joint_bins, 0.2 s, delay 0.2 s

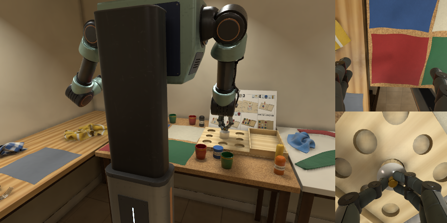R joints 22 -3 76 -3 -98 -50, 537 -214 91, 0 0 -100, 63 77 0, 6, tips 0 -12 145, 12 11 147, -12 11 147. L joints 4 38 118 43 -115 109, 406 358 223, 0 -1 -100, 0 -100 1, 126, tips 0 75 145, 12 -74 147, -12 -74 147. Torso joints 845. Base. Camera -592 -282 510, 90 34 -28, 35 -94 -2

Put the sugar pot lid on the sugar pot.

128 128 128 128 128 128 8 128 125 129 128 131 129 128 131 129 128 128 128 128 128 128 255 128 128 128 128 128 128 128 128 128 128 128 128 128
